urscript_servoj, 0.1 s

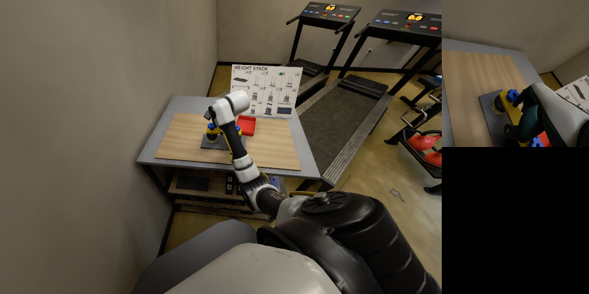R joints 27 11 110 12 -99 2, 524 -277 1027, 0 0 -100, 100 3 0, 25, tips 15 16 124, 16 69 124, 7 44 74, -10 40 66, -21 39 59. Torso joints 408. Base. Head -28 49. Camera 62 -41 1506, 57 -31 -76, -47 -88 0
servoj([0.4755, 0.1901, 1.9162, 0.2047, -1.7292, 0.0402])
rq_move(188)
set_thumb([0.015, 0.016, 0.124])
set_index([0.016, 0.069, 0.124])
set_middle([0.007, 0.044, 0.074])
set_ring([-0.010, 0.040, 0.066])
set_little([-0.021, 0.039, 0.059])
set_torso([0.408])
set_base([0.000, 0.000, 0.0000])
set_head([-0.4942, 0.8609])

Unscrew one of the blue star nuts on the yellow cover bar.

servoj([0.5016, 0.1728, 1.8691, 0.1622, -1.7111, 0.0580])
rq_move(175)
set_index([0.014, 0.079, 0.125])
set_ring([-0.010, 0.040, 0.065])
set_base([0.000, 0.000, 0.0006])
